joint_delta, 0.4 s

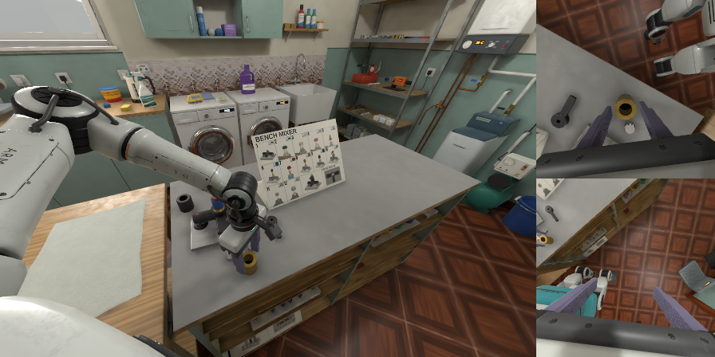R joints 10 132 23 108 -38 102 -150, 290 -332 431, 0 0 -100, 0 -100 0, 128. L joints 106 42 -125 120 -91 64 158, 374 186 56, -1 1 -100, -99 11 1, 63. Torso joints 371. Base. Head 22 38. Camera 150 33 553, 73 30 -61, 38 -93 0

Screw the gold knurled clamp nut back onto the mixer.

R500498499503499498501500 L450498506485457490510500 T502 B500500500 E499500
